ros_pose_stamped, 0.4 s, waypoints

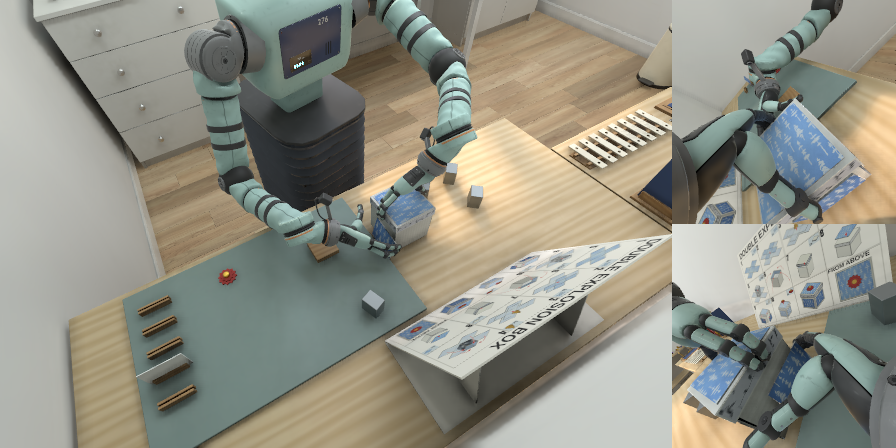R 507 -131 61, -7 96 -27, 98 1 -22, 81, tips 13 -29 91, 17 108 92, 4 108 93. L 514 -71 95, -1 0 -100, 17 98 0, 81, tips 13 22 96, 18 -102 97, 4 -100 98. Base. Camera 850 -494 740, -49 34 -80, 63 77 -7
right_pose: {position: {x: 0.5072, y: -0.1311, z: 0.0607}, orientation: {x: -0.608, y: -0.517, z: -0.358, w: 0.485}}
right_gripper: {position: 0.0806}
right_thumb: {thumb_x: 0.0127, thumb_y: -0.0292, thumb_z: 0.0913}
right_index: {index_x: 0.0173, index_y: 0.1077, index_z: 0.0917}
right_middle: {middle_x: 0.0036, middle_y: 0.1080, middle_z: 0.0926}
left_pose: {position: {x: 0.5138, y: -0.0708, z: 0.0950}, orientation: {x: -0.087, y: -0.996, z: 0.001, w: 0.003}}
left_gripper: {position: 0.0806}
left_thumb: {thumb_x: 0.0125, thumb_y: 0.0224, thumb_z: 0.0960}
left_index: {index_x: 0.0179, index_y: -0.1017, index_z: 0.0966}
left_middle: {middle_x: 0.0036, middle_y: -0.1005, middle_z: 0.0980}
base: {forward: 0.0000, left: 0.0000, turn_left: 0.000}

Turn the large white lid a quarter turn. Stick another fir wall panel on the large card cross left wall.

right_pose: {position: {x: 0.5071, y: -0.1281, z: 0.0493}, orientation: {x: -0.608, y: -0.552, z: -0.397, w: 0.410}}
right_thumb: {thumb_x: 0.0122, thumb_y: -0.0290, thumb_z: 0.0913}
right_index: {index_x: 0.0172, index_y: 0.1077, index_z: 0.0918}
right_middle: {middle_x: 0.0036, middle_y: 0.1076, middle_z: 0.0934}
left_pose: {position: {x: 0.5139, y: -0.0710, z: 0.0944}, orientation: {x: -0.088, y: -0.996, z: 0.001, w: 0.003}}
left_gripper: {position: 0.0805}
left_thumb: {thumb_x: 0.0125, thumb_y: 0.0223, thumb_z: 0.0960}
left_index: {index_x: 0.0180, index_y: -0.0994, index_z: 0.0978}
left_middle: {middle_x: 0.0037, middle_y: -0.0994, middle_z: 0.0983}
